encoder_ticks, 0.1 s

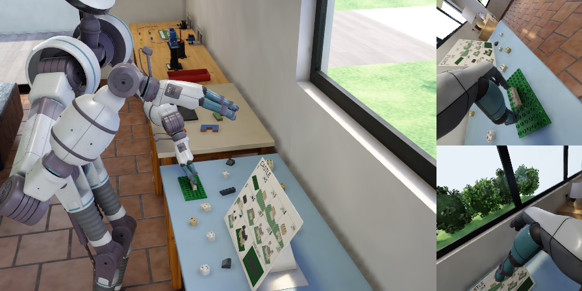R joints 19 61 32 126 -110 72 -111, 574 -440 630, 49 63 -61, 85 -52 14, 119, tips 21 -14 152, 30 130 154, 6 130 155. L joints 8 52 -42 132 21 -49 -12, 386 130 54, 31 13 -94, -40 91 -1, 46, tips 21 -12 153, 21 -103 154, 9 -54 93. Torso joints 546. Base. Camera 771 -1630 1135, -13 88 -46, 99 15 0
2265,2742,2407,3484,802,2869,790,119,21,-14,152,30,130,154,6,130,155,2142,2637,1574,3552,2285,1485,1913,46,21,-12,153,21,-103,154,9,-54,93,546,0,0,2048

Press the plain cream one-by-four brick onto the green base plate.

2264,2742,2408,3484,802,2869,790,119,21,-14,152,30,130,154,6,130,155,2185,2679,1567,3531,2448,1500,1900,46,21,-13,153,21,-104,154,9,-55,92,546,0,0,2048
